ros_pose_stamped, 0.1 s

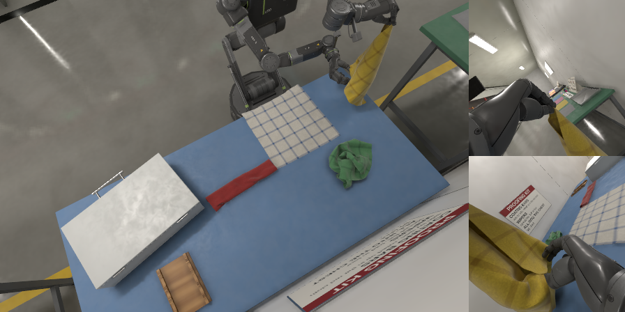R 558 128 988, 94 34 -5, 34 -94 0, 28, tips 15 26 124, 24 69 125, 6 68 125, -10 40 66, -21 39 59. L 585 142 1312, 19 69 -69, -19 -67 -72, 0, tips 17 -44 125, 27 -49 125, 6 -46 125, -10 -43 56, -22 -42 51. Base. Camera 1044 -672 2019, -36 13 -92, 47 88 -6
right_pose: {position: {x: 0.5579, y: 0.1278, z: 0.9881}, orientation: {x: -0.713, y: -0.127, z: -0.679, w: 0.120}}
right_gripper: {position: 0.0277}
right_thumb: {thumb_x: 0.0152, thumb_y: 0.0261, thumb_z: 0.1238}
right_index: {index_x: 0.0235, index_y: 0.0692, index_z: 0.1250}
right_middle: {middle_x: 0.0063, middle_y: 0.0684, middle_z: 0.1248}
right_ring: {ring_x: -0.0098, ring_y: 0.0403, ring_z: 0.0657}
right_little: {little_x: -0.0210, little_y: 0.0394, little_z: 0.0590}
left_pose: {position: {x: 0.5853, y: 0.1415, z: 1.3116}, orientation: {x: -0.912, y: 0.125, z: -0.052, w: 0.387}}
left_gripper: {position: 0.0000}
left_thumb: {thumb_x: 0.0174, thumb_y: -0.0438, thumb_z: 0.1254}
left_index: {index_x: 0.0274, index_y: -0.0491, index_z: 0.1253}
left_middle: {middle_x: 0.0058, middle_y: -0.0457, middle_z: 0.1247}
left_ring: {ring_x: -0.0102, ring_y: -0.0427, ring_z: 0.0557}
left_little: {little_x: -0.0221, little_y: -0.0421, little_z: 0.0506}
base: {forward: 0.0000, left: 0.0000, turn_left: 0.000}

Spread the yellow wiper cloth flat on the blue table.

right_pose: {position: {x: 0.5566, y: 0.1297, z: 0.9889}, orientation: {x: -0.713, y: -0.127, z: -0.679, w: 0.119}}
right_gripper: {position: 0.0000}
right_thumb: {thumb_x: 0.0182, thumb_y: 0.0521, thumb_z: 0.1148}
right_index: {index_x: 0.0225, index_y: 0.0552, index_z: 0.1210}
right_middle: {middle_x: 0.0053, middle_y: 0.0554, middle_z: 0.1198}
right_ring: {ring_x: -0.0098, ring_y: 0.0403, ring_z: 0.0634}
right_little: {little_x: -0.0210, little_y: 0.0394, little_z: 0.0562}
left_pose: {position: {x: 0.5854, y: 0.1414, z: 1.3117}, orientation: {x: -0.912, y: 0.125, z: -0.052, w: 0.387}}
left_thumb: {thumb_x: 0.0190, thumb_y: -0.0757, thumb_z: 0.1102}
left_index: {index_x: 0.0185, index_y: -0.0340, index_z: 0.1186}
left_middle: {middle_x: 0.0043, middle_y: -0.0328, middle_z: 0.1165}
left_ring: {ring_x: -0.0103, ring_y: -0.0430, ring_z: 0.0555}
left_little: {little_x: -0.0214, little_y: -0.0413, little_z: 0.0512}
base: {forward: 0.0000, left: -0.0002, turn_left: 0.000}
